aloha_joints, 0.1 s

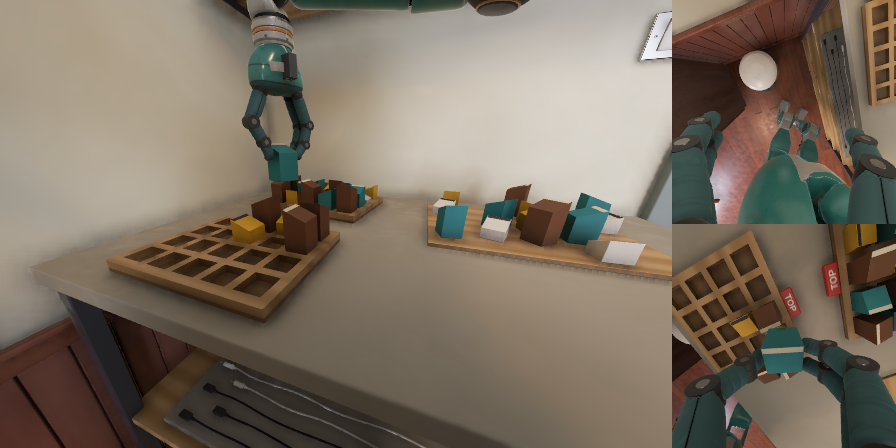R joints 114 49 -71 72 -84 97 -62, 596 -136 965, -1 0 -100, 36 -93 0, 33, tips 0 -26 145, 12 24 147, -12 25 147. L joints 126 91 -59 136 -51 100 11, 300 220 1074, 1 0 -100, 38 -93 0, 126, tips 0 75 145, 12 -74 147, -12 -74 147. Torso joints 409. Base. Head -26 20. Camera 183 -41 978, 85 -41 -34, -44 -90 0
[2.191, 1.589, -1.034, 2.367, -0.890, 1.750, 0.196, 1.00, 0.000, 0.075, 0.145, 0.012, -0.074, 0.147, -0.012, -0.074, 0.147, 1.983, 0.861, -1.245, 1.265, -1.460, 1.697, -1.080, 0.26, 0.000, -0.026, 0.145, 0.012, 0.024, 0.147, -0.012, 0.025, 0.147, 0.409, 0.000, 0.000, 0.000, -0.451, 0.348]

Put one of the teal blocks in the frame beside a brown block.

[2.191, 1.588, -1.034, 2.367, -0.889, 1.749, 0.197, 1.00, 0.000, 0.075, 0.145, 0.012, -0.074, 0.147, -0.012, -0.074, 0.147, 2.016, 0.668, -1.260, 0.994, -1.504, 1.679, -1.405, 0.15, 0.000, -0.016, 0.143, 0.012, 0.016, 0.145, -0.012, 0.017, 0.145, 0.409, 0.000, 0.000, 0.000, -0.451, 0.348]
